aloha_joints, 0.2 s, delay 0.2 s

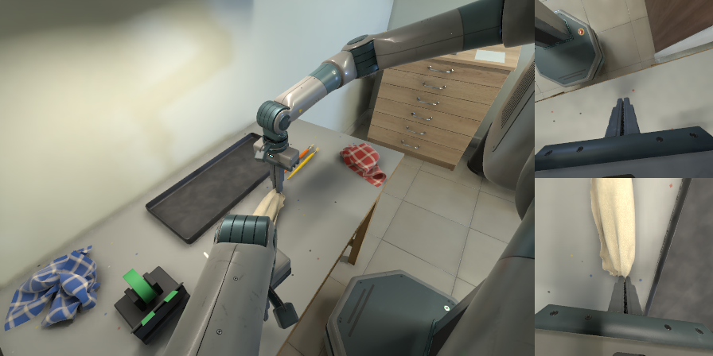R joints 68 6 -96 85 -113 82 -10, 552 60 795, 1 -4 -100, 100 3 1, 3. L joints 45 79 -80 133 59 -71 50, 345 404 830, 0 0 -100, 15 99 0, 3. Torso joints 775. Base. Camera 194 531 1378, 48 -56 -67, -79 -61 -5
[0.783, 1.382, -1.397, 2.324, 1.032, -1.247, 0.866, 0.02, 1.180, 0.108, -1.667, 1.475, -1.967, 1.437, -0.181, 0.02, 0.775, 0.000, 0.000, 0.000]

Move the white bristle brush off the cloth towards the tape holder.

[0.719, 1.340, -1.412, 2.277, 0.957, -1.204, 1.033, 0.00, 1.180, 0.108, -1.668, 1.475, -1.968, 1.437, -0.180, 0.00, 0.775, 0.000, 0.000, -0.001]
